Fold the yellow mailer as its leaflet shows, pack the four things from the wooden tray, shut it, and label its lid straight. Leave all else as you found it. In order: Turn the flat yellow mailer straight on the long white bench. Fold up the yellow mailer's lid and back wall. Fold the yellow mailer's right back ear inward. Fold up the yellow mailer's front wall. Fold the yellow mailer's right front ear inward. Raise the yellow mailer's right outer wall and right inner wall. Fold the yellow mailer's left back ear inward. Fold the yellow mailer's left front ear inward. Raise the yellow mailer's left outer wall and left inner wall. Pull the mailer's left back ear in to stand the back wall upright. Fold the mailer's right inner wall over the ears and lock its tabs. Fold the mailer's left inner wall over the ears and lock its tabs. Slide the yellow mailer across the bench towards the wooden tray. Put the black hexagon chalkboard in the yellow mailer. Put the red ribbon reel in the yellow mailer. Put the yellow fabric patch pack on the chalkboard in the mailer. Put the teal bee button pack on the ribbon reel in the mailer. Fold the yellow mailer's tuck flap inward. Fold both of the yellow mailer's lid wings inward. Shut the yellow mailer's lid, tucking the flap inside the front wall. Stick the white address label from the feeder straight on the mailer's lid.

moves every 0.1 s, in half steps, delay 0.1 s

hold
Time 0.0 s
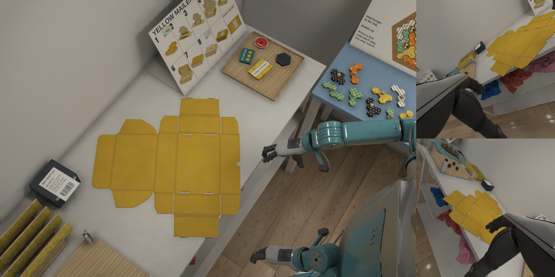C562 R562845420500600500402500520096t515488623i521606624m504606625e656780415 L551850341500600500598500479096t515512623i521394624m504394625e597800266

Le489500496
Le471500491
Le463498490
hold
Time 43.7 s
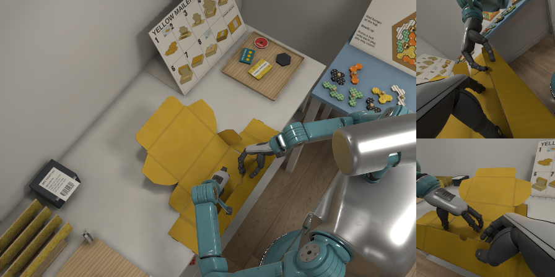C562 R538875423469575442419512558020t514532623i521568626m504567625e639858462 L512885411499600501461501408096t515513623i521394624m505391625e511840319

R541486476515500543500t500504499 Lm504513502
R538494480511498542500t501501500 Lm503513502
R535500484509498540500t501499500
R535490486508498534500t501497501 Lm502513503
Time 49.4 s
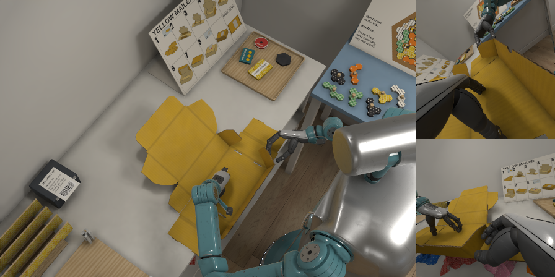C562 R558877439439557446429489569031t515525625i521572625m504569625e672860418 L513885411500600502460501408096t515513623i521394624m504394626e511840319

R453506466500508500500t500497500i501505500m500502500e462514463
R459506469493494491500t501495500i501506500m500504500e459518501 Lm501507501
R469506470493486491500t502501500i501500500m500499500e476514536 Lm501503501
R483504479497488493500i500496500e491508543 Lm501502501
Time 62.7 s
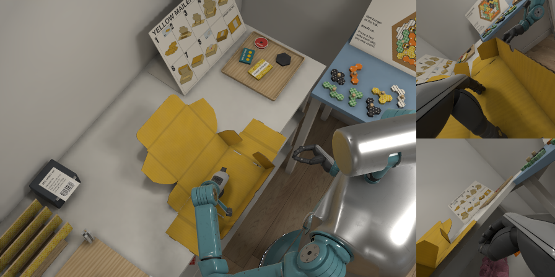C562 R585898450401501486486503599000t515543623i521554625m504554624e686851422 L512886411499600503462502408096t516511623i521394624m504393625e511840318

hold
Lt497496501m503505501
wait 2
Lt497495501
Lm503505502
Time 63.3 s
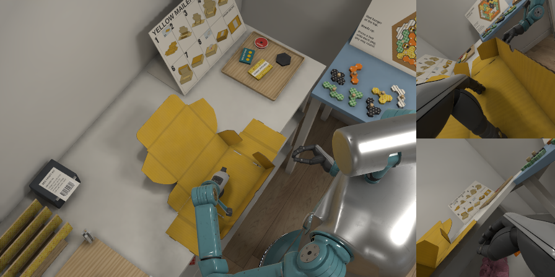C562 R585898450401501486486503599003t515538624i521556626m504556625e686851422 L512886411499600503462502408096t516511623i521394624m504393625e511840318

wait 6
Lm502506502
Lt496495501
hold
Lm502506501
hold
hold
Lt497496500
hold
hold
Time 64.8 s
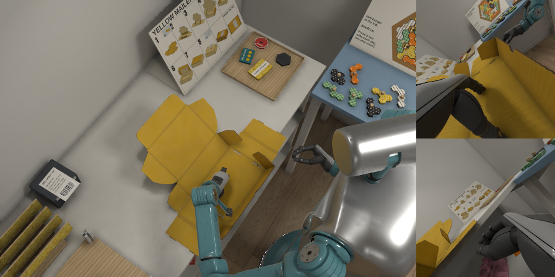C562 R585898450401501486486503599003t515538624i521556626m504556625e686851422 L512886411499600503462502408096t515511623i521394624m504393625e511840318

Lt496496500
hold
hold
Lm502507502
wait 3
Lm502508502
hold
Lm502508501
hold
hold
Lt497496501
hold
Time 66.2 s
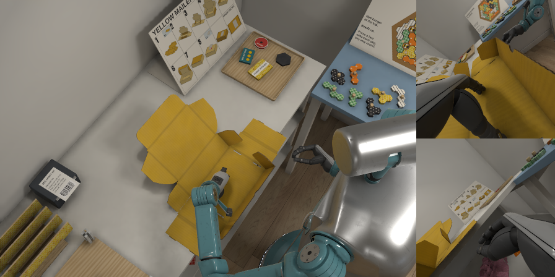C562 R585898450401501486486503599003t515538624i521556626m504556625e686851422 L512886411499600503461503408096t515512622i521394624m504394625e511840318

hold
Lm502507502
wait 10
Lm501507502
hold
hold
hold
Lt498496500
Lm502506502
hold
Lt498496501
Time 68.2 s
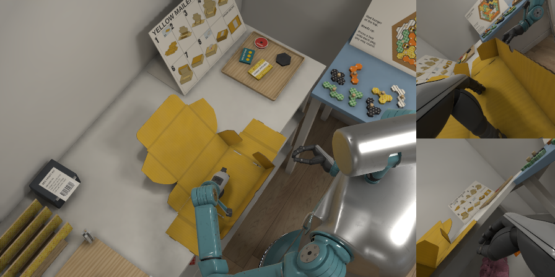C562 R585898450401501486486503599003t515538624i521556626m504556625e686851422 L512885411499600503461503408096t515511622i521394624m504394626e511840318

hold
hold
hold
hold
hold
hold
hold
hold
Lm501506501
hold
hold
hold
hold
hold
hold
hold
Lm502506501
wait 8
R490500509
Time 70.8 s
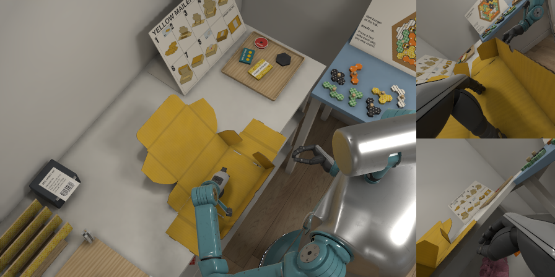C562 R585898450401501486486503599003t515538624i521556626m504556625e686851422 L512886411499600503461503408096t515511622i521394624m504394625e511840318

R479502517
R470502523500498500500
R465502527
R464502530
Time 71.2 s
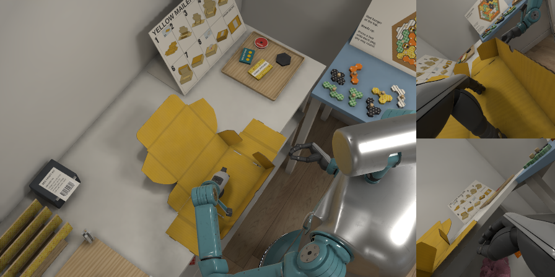C562 R580898453401501485485503599003t515538624i521556626m504556625e682854425 L512886411499600503461502408096t515511622i521394624m504394625e511840318

R464502532500498500500
R467502529 Lm501505502
R472498522
R484482511
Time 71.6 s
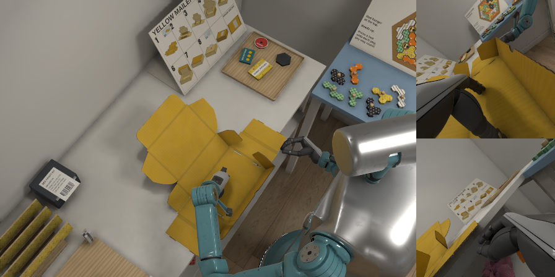C562 R573898459401501484484502599003t515538624i521556626m504556625e678857429 L512886411499600503461503408096t515511622i521394624m504394625e511840318

R491462505
R494442499 Lt499496501
R492432497504496499500t500498500i500502500m500502500
R488442498526484502500t500497500i500503500m500503500
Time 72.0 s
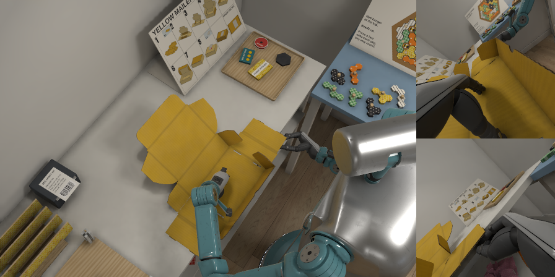C562 R571889460401501483483502599003t515538624i521556626m504556625e681855426 L512885411499600503461503408096t515511622i521394624m504394625e511840318

R482458501547470508500t500498500i500503499m500502500
R477472504559462510500t500495500i500507499m500505500
R475478506561458508500t500498500i501505500m500502500
R474482508561458508500t500493500i501510500m500507500
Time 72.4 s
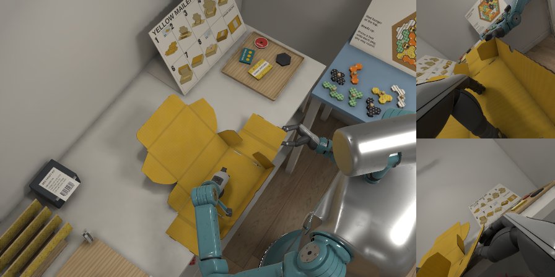C562 R568880459407506464464468588011t515534624i521560624m504560625e679852447 L512885411499600503461503408096t515511622i521394624m504394625e511840318

R474482510561460508500t500497500i501506501m500502500 Lt499496500
R474482510561460508500t500492500i500511500m500507500
R474482510561460508500t500497500i500507501m500502500 Lm502505501
R476480510561460508500t500493500i500511500m500507500
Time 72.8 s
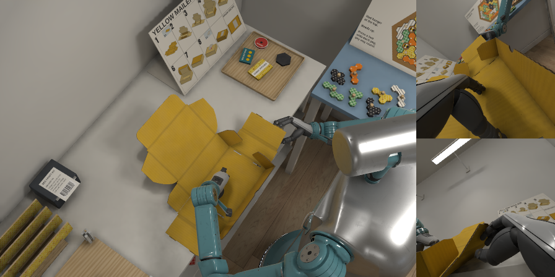C562 R563877460420522444446433551025t515528625i521568625m504566625e670847466 L512885411499600503461503408096t515511622i521394624m504393625e511840318

R477480506561462508500t500498500i500506500m500503500
R477480506561462508500t500493500i500510500m500508500
R477480506560460506500t500497500i500505500m500503500
R477480504560460506500t500492500i500510500m500507500
